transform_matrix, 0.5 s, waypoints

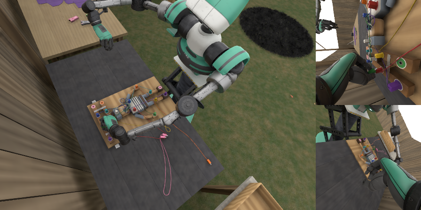R 454 -345 224, 19 8 -98, -39 92 0, 11, tips 22 31 124, 21 63 126, 5 50 120, -9 33 67, -20 34 60. L 684 45 71, 61 -37 -71, 51 86 -1, 3, tips 22 -33 125, 20 -57 126, 4 -46 118, -9 -33 67, -20 -34 60. Base. Camera 671 409 928, -34 -33 -88, -83 55 12
right matrix: -0.902 -0.389 0.189 0.454 -0.381 0.921 0.082 -0.345 -0.206 0.002 -0.979 0.224; gripper: 0.011; thumb: 0.022 0.031 0.124; index: 0.021 0.063 0.126; middle: 0.005 0.050 0.120; ring: -0.009 0.033 0.067; little: -0.020 0.034 0.060
left matrix: -0.607 0.515 0.606 0.684 0.360 0.857 -0.368 0.045 -0.709 -0.006 -0.705 0.071; gripper: 0.003; thumb: 0.022 -0.033 0.125; index: 0.020 -0.057 0.126; middle: 0.004 -0.046 0.118; ring: -0.009 -0.033 0.067; little: -0.020 -0.034 0.060
base: 0.000 0.000 0.000

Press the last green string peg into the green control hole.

right little: -0.019 0.034 0.060
left matrix: -0.607 0.515 0.605 0.684 0.361 0.857 -0.368 0.046 -0.708 -0.006 -0.706 0.081; gripper: 0.000; thumb: 0.022 -0.045 0.123; index: 0.020 -0.053 0.125; middle: 0.005 -0.041 0.113; ring: -0.009 -0.033 0.068; little: -0.019 -0.035 0.060
